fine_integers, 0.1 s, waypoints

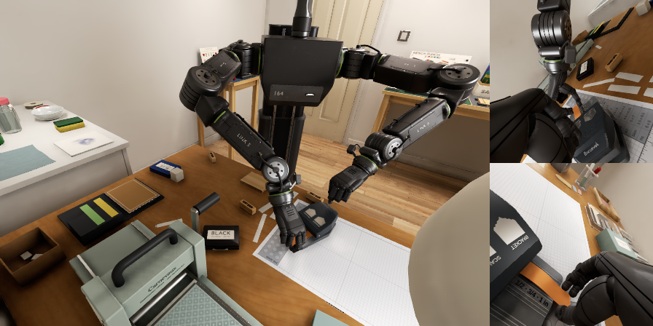R 582 -55 17, 0 0 -100, 90 45 0, 19, tips 13 23 105, 20 54 105, 6 54 105, -8 34 54, -17 33 49. L 492 68 88, 9 -17 -98, -48 86 -19, 0, tips 18 -37 67, 15 -41 105, 5 -37 63, -9 -34 55, -19 -32 50. Base. Camera 999 -198 520, -85 2 -53, 0 100 4
58188,-5543,1689,16545,26697,-35,1854,1278,2299,10459,2024,5399,10516,554,5428,10530,-789,3387,5435,-1748,3276,4921,49199,6770,8801,-7768,29857,-2914,0,1803,-3717,6744,1468,-4064,10480,516,-3673,6269,-865,-3405,5550,-1878,-3245,5006,0,0,0

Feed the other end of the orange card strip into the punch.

58226,-5626,1710,16710,26590,-18,2396,1277,2145,10461,2016,5650,10517,554,5680,10533,-858,3398,5486,-1748,3276,5021,49195,6788,8166,-7756,29826,-2923,0,1888,-3809,6843,1430,-4137,10450,492,-3665,6305,-855,-3390,5641,-1911,-3250,5062,-1,-22,1
